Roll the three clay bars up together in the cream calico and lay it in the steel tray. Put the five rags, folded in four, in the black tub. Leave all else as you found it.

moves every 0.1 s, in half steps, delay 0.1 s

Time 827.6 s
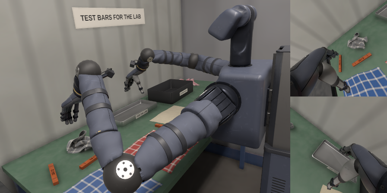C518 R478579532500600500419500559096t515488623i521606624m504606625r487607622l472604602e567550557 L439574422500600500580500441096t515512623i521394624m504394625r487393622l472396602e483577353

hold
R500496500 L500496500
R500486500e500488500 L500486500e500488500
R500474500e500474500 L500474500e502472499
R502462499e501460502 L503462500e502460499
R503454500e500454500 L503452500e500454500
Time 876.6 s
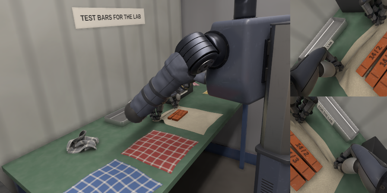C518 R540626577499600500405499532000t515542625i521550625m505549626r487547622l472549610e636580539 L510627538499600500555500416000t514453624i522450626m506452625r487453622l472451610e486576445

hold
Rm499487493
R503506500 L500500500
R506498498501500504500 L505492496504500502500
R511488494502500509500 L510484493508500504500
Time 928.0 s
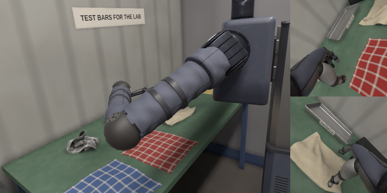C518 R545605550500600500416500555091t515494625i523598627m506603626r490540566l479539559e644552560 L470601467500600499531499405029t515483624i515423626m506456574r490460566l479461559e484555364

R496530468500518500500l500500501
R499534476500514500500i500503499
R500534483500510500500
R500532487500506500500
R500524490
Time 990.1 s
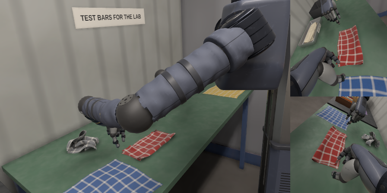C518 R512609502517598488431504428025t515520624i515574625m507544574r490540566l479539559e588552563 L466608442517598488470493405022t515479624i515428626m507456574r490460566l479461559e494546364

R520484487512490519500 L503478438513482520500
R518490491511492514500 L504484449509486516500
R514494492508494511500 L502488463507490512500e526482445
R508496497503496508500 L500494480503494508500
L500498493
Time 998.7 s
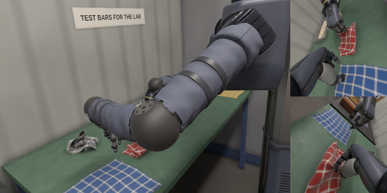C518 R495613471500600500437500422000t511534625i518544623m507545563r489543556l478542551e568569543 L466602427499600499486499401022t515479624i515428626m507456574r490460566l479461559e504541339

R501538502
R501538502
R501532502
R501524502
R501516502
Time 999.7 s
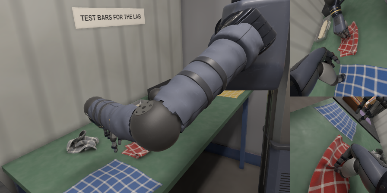C518 R495626471500600500437500422000t511534624i518544623m507545563r489543556l478542551e571572540 L466602427499600499486499401022t515479624i515428626m507456574r490460566l479461559e504541339

Rt504497499i499514502m500499506r500499503l501498505
Rt504480500i497537503m499499510r500498508
Rt504475500i497533502m499499509r500499505l501499507
Rt503474500i498530499m500500502
Rt502482498i499521497m500500502r500500502l500499502
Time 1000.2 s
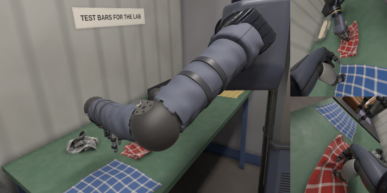C518 R495626471500600500437500422022t515520624i516570626m506543573r490541563l479539557e571572540 L466602427499600499486499401022t515479624i515428626m507456574r490460566l479461559e504541339

Rt501488499i499516498l500500501
Ri500507499r500500502
Rt499506501i501491501r500499502
Rt499520500i501478500m500500497r500500499l501500498
Rt501533496i503467496r500500497
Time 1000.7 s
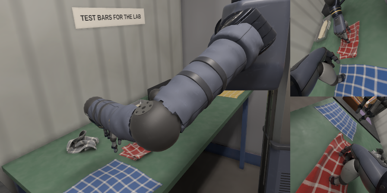C518 R495626471500600500437500422046t516505624i515588624m506543574r490541565l478539560e571572540 L466602427499600499486499401022t515479624i515428626m507456574r490460566l479461559e504541339

Rt502534494i503470494m500500497l501500497
Rt501519496i502484497m500500497r500500497
Rt498483504i497519505m500500502r500500502l500500502
Rt498468504i497533504m500500502r500499503
Rt498469503r500500502l500500502
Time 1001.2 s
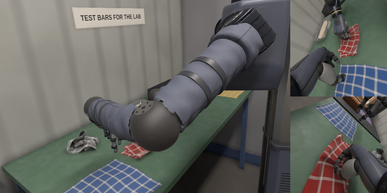C518 R495627471500600500437500422002t516535622i517559623m506543571r490540562l479539557e571572540 L466602427499600499486499401022t515479624i515428626m507456574r490460566l479461559e504541339

Rt499478500i499518500m500500502r500500502l500500501
R501504502t500487499i500504500
Rt500493499i500498500
Rt500497499i500495500
Rt500501500i500495500
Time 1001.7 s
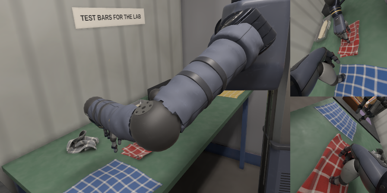C518 R495626471500600500437500422048t515502624i515587625m506543574r490540566l478539559e571572540 L466602427499600499486499401022t515479624i515428626m507456574r490460566l479461559e504541339

Rt500504500
Rt501505500i501496500
Rt501506500
Rt501506501i501497501
Rt500506501
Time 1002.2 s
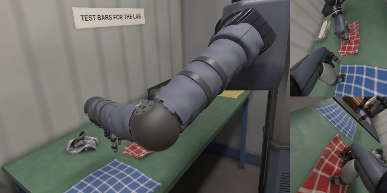C518 R495626471500600500437500422043t515505624i515583625m506543574r490540566l478539559e571572540 L466602427499600499486499401022t515479624i515428626m507456574r490460566l479461559e504541339

Rt500506501
Rt500506500i500498500
hold
hold
hold
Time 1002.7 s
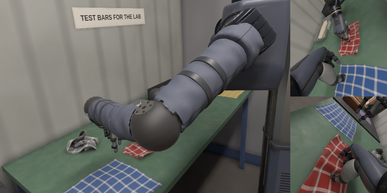C518 R495626471500600500437500422036t515512624i515581626m506543574r490540566l478539559e571572540 L466602427499600499486499401022t515479624i515428626m507456574r490460566l479461559e504541339

hold
Ri500500499
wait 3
R500494500t501501500i500501500
R500486500t501500500
R498476501t500499500
R500472500
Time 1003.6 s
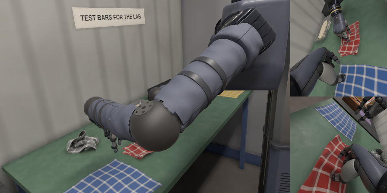C518 R495624471500600500437500423035t516513624i515582625m506543574r490540566l478539559e571572541 L466602427499600499486499401022t515479624i515428626m507456574r490460566l479461559e504541339

R500472500t500498500
R501474502t500504500i500496500
R508476511t500505500i500495500
R518478521t499500500i500498500
R533480538500498500500t500508499i501492500m500500499r500500499l500500499
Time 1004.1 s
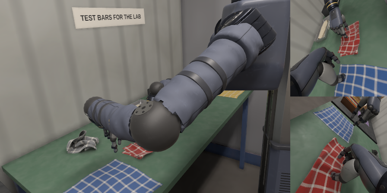C518 R496617473500600500437500423030t515516624i515578625m506543574r490540566l478539559e570570543 L466602427499600499486499401022t515479624i515428626m507456574r490460566l479461559e504541339

R543482550t500502500i500498500m500501500r500501500l501500500
R546488558500498500500t500508499i500492499m500500499r500500499l501500500
R549494558t499498500i499502500m500500501r500500501
R549506558500496500500
R547516552t500496501
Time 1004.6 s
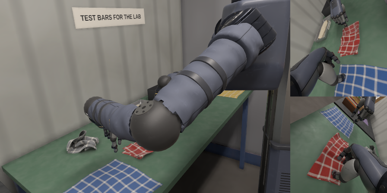C518 R508614487499600500438499421024t515520624i515574625m506543574r490540566l479539559e582562555 L466602427499600499486499401022t515479624i515428626m507456574r490460566l479461559e504541339

R528512531499498498500
R508504511
R500502500502498499500
hold
R500500500500500500500
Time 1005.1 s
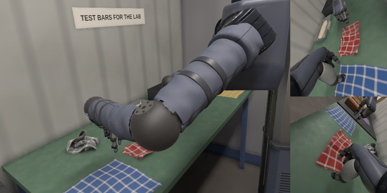C518 R513616492500600500440500420028t515517625i515576625m506543574r490540566l479539559e589557560 L466602427499600499486499401022t515479624i515428626m507456574r490460566l479461559e504541339

hold
hold
R497508500498500501500
R492518499497498502500
R490526497494498505500
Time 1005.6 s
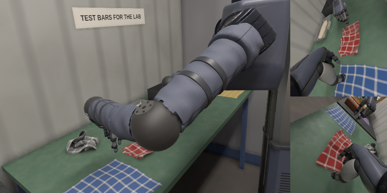C518 R513617493499600499440499420028t515517625i515576625m506543574r490540566l479539559e589557560 L466602427499600499486499401022t515479624i515428626m507456574r490460566l479461559e504541339

R490528497494498505500
R492526499495498504500
R494524499497500502500
R497522500497500502500
R500518500
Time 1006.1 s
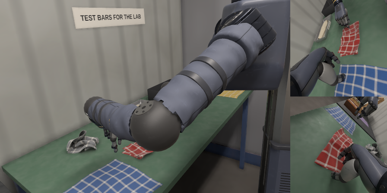C518 R510624492496600495441493419028t515517625i515576625m506543574r490540566l479539559e589560558 L466602427499600499486499401022t515479624i515428626m507456574r490460566l479461559e504541339

R500514500
R500510500
Rt500501500
Rt500507500i500496501
R500510500t500506500
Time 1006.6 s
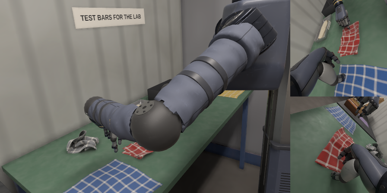C518 R510626492495600494441493419028t515517624i515576625m506543574r490540566l479539559e589561557 L466602426499600499486499401022t515479624i515428626m507456574r490460566l479461559e504541339

R500510500500500500500i500495500
Ri500493500
R500510497t500506500i500494500
Ri500494500
Ri500493500
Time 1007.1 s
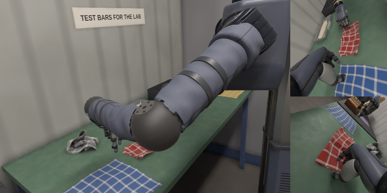C518 R510626492496600495441494419023t515517625i515567626m506543574r490540566l479539559e589561557 L466602427499600499486499401022t515479624i515428626m507456574r490460566l479461559e504541339

Rt499507500i500494500
Rt500508500i501493500
Rt500508499i501493499
Rt500510499i501493500
Rt500510499i501494500
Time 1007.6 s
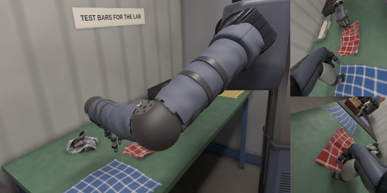C518 R510626492496600496441494419016t515519625i516557626m506543574r490540566l479539559e589561557 L466602427499600499486499401022t515479624i515428626m507456574r490460566l479461559e504541339

Ri501495500
Rt499508499i500496499
Rt500508499i501494498
Rt500508500
Rt500507500
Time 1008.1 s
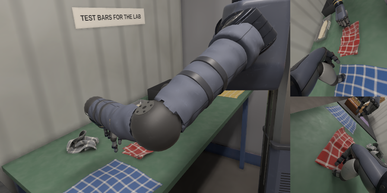C518 R510626492496600495441494419005t515526625i517549625m506543574r490540566l479539559e589561557 L466602427499600499486499401022t515479624i515428626m507456574r490460566l479461559e504541339

Rt500508500
Rt500510499
Rt500510499i499500500
Rt500509499i499504501
Rt500508499
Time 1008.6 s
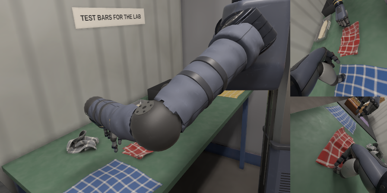C518 R510626492496600495441493419000t515533625i517547624m506543574r490540566l479539559e589561557 L466602427499600499486499401022t515479624i515428626m507456574r490460566l479461559e504541339

Rt500507499
Rt501507500i500502501
Ri500502501
Rt501507499
Rt501508499
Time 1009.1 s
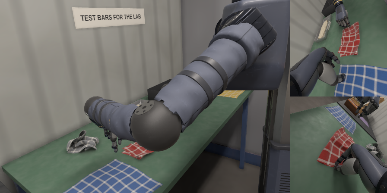C518 R510626492495600495441493419000t514539625i517552626m506543575r490540566l479539559e589561557 L466602427499600499486499401022t515479624i515428626m507456574r490460566l479461559e504541339

Rt501510497i501492497m500500499r500500499
Rt503522490i504478490m500500497r500500497l500500498
Rt505533482i507467482
R499508498t506536480i508465479m500500497r500500497l501500497
Rm500500497r500500497
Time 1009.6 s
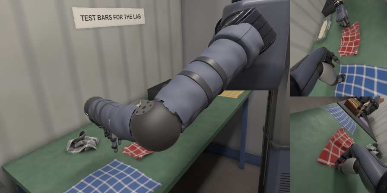C518 R510626492495600494441493419000t512544624i517550625m506544572r490540564l479539557e589561557 L466602426499600499486499401022t515479624i515428626m507456574r490460566l479461559e504541339

R500506497m500500497r500500497l501500498
R499506496t510534481m500500497r500500497l500500498
R497506492m500500497r500500497l500500498
R494502492t510526487i504481487m500500497l500500498
R495500494m500500497r500501498l500501498
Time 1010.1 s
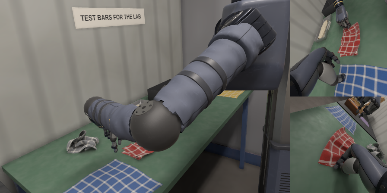C518 R509627490496600494441493419000t509555619i520535619m506545568r490540559l479539554e588562556 L466602427499600499486499401022t515479624i515428626m507456574r490460566l479461559e504541339

R495500494i504482487m500500497r500501498
R495500494t511526486m500500497l500501499
R495500494r499501499l500501499
R495500494l500501499
R496500495m500499498r500501499l500501499
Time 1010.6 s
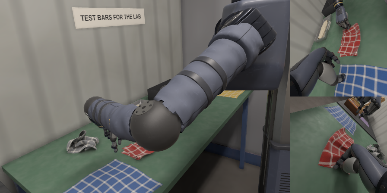C518 R508627489495600495441493419000t507554620i520535619m506548567r490541557l478541552e587563555 L466602427499600499486499401022t515479624i515428626m507456574r490460566l479461559e504541339

R498500497r500501499
Rr500502499
hold
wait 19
R499494498
R499488498
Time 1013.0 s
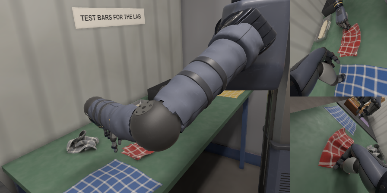C518 R507627488496600495441493419000t507555620i520535619m506548567r490543556l478542551e586564554 L466602427499600499486499401022t515479624i515428626m507456574r490460566l479461559e504541339

R499482498
R499480496
R496476495502500499500
R495470494503500498500
R493466490505500496500t507489504i497516507m500498499r500500501l500500501
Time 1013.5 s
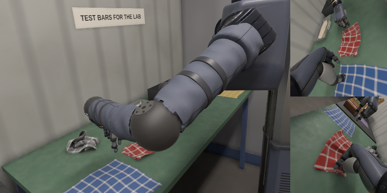C518 R507621487496600495441494419000t507555620i520535619m506548567r490543556l478542551e585563555 L466602427499600499486499401022t515479624i515428626m507456574r490460566l479461559e504541339

R492466489506500495500t507488504i498517507m501496501r500498504l501499504
R493468490506500495500t507489503m500496504r500498506l501498506
R494476492505500496500t506491502m500498505r500498506l501498505
R496486495m500499505r500499505l500499504
Rt506495502i500509503
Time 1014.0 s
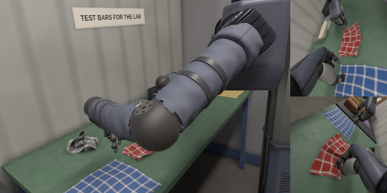C518 R505614485500600500441500419000t508548621i519543623m506544571r490541563l479539557e580562554 L466602427499600499486499401022t515479624i515428626m507456574r490460566l479461559e504541339

Rt505497502i500507503
hold
Rt505496502m500500499r500500499l500500499
Rt505495502i501508503
Rt504497501i501506503
R503502500t504490502i501512504l501500500
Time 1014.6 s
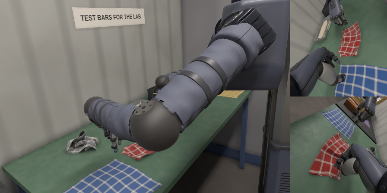C518 R505613485500600500441500419000t509548621i519543623m506543572r490540564l478539558e580562554 L466602427499600499486499401022t515479624i515428626m507456574r490460566l479461559e504541339

R504504502t502476503i499524505m500500502r500500502l501500501
R505504504500498500500t501469502i499531504l500500502
R505504504t502476500i499526501
R505506504t502488500i498517499l500500501
R505506504t503496500i498508497
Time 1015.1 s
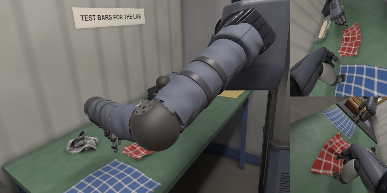C518 R506614486500600500442500419026t511517623i519574629m506543574r490540566l478539560e581562555 L466602427499600499486499401022t515479624i515428626m507456574r490460566l479461559e504541339

R506506505500498500500t502499501i498502498
R508506507
R508506507
R506506505500498500500t501501500i499500499
R505506504
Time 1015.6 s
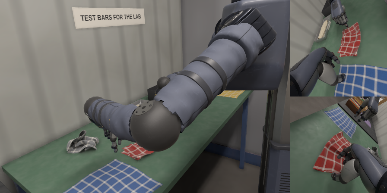C518 R508616487500600500443500418030t514515624i516578626m506543574r490540566l479539560e583561556 L466602427499600499486499401022t515479624i515428626m507456574r490460566l479461559e504541339

R505506504t501501501i499500500
R505504504
R505504504500498500500
R504504505
hold
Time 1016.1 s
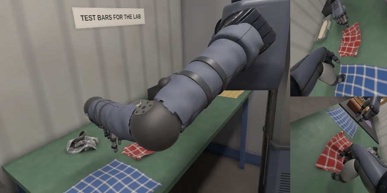C518 R509618488499600500444500417029t515516625i515578626m506543574r490540566l479539560e584561556 L466602427499600499486499401022t515479624i515428626m507456574r490460566l479461559e504541339

R501500502
hold
R502500499
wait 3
R493512498498488501500
R488524497497478500500
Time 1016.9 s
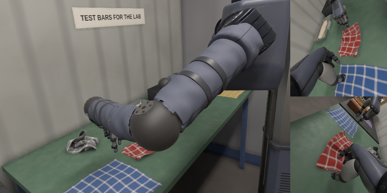C518 R509618488499600500445500417029t515516625i515578626m506543574r490540566l479539560e584561557 L466602427499600499486499401022t515479624i515428626m507456574r490460566l479461559e504541339

R485530496497478500500
R486530495498480501500
R495526496498488501500
R500520500
R502514499
